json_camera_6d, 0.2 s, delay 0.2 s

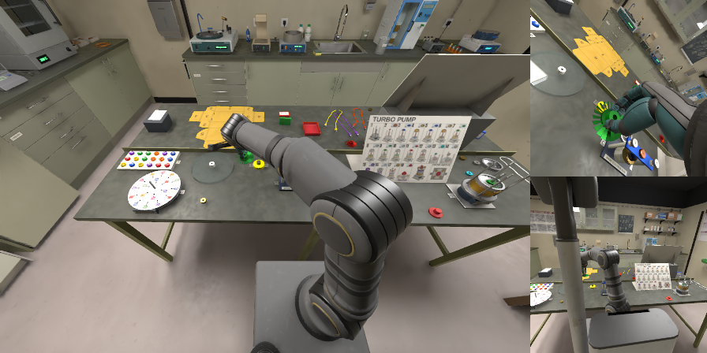R -79 -81 635, 0 60 80, 0 -80 60, 16, tips 13 23 104, 18 51 105, 4 53 105. Base. Head 0 50. Camera 688, 0 -64 -77
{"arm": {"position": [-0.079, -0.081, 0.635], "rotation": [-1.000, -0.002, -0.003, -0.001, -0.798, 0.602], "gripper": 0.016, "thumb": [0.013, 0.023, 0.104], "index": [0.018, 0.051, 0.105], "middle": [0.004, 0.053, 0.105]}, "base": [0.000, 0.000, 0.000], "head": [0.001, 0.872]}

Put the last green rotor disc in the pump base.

{"arm": {"position": [-0.079, -0.081, 0.635], "rotation": [-1.000, -0.001, -0.003, -0.001, -0.798, 0.602], "gripper": 0.002, "thumb": [0.013, 0.026, 0.104], "index": [0.018, 0.049, 0.104], "middle": [0.003, 0.050, 0.104]}, "base": [0.000, -0.063, 0.000], "head": [0.002, 0.872]}
